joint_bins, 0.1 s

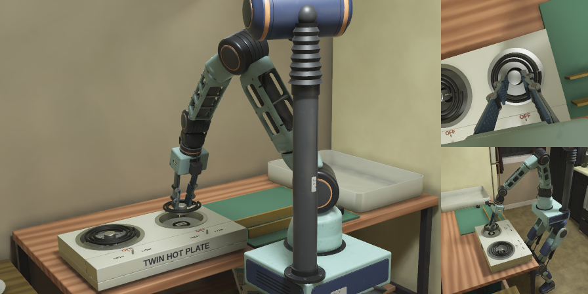R joints -49 24 -47 118 29 27 -13, 534 62 131, 36 -2 -93, -5 -100 1, 32. Torso joints 349. Base. Camera -1010 1008 741, 79 -56 -24, -58 -81 -3

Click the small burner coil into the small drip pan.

129 128 130 128 129 127 127 35 128 128 128 128
